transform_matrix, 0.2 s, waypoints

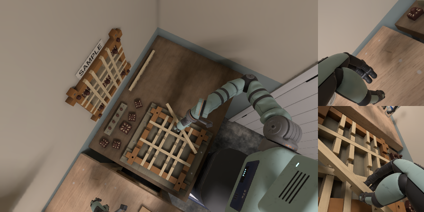R 391 -126 78, 0 0 -100, 55 84 0, 11, tips 13 27 105, 18 50 106, 3 51 106. L 546 358 110, 0 0 -100, -100 0 0, 25, tips 12 -20 104, 18 -58 105, 4 -58 105. Base. Camera 410 89 1091, 13 -25 -96, -88 -48 0
right matrix: -0.837 0.547 0.001 0.391 0.547 0.837 -0.005 -0.126 -0.003 -0.004 -1.000 0.078; gripper: 0.011; thumb: 0.013 0.027 0.105; index: 0.018 0.050 0.106; middle: 0.003 0.051 0.106
left matrix: 0.000 -1.000 -0.003 0.546 -1.000 0.000 0.001 0.358 -0.001 0.003 -1.000 0.110; gripper: 0.025; thumb: 0.012 -0.020 0.104; index: 0.018 -0.058 0.105; middle: 0.004 -0.058 0.105
base: 0.000 0.000 0.000

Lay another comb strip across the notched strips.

right matrix: -0.918 0.396 -0.002 0.395 0.396 0.918 -0.003 -0.071 0.001 -0.003 -1.000 0.079; gripper: 0.000; thumb: 0.013 0.032 0.104; index: 0.018 0.048 0.105; middle: 0.003 0.049 0.105
left matrix: 0.000 -1.000 -0.002 0.546 -1.000 0.000 0.001 0.358 -0.001 0.002 -1.000 0.110; index: 0.017 -0.058 0.105
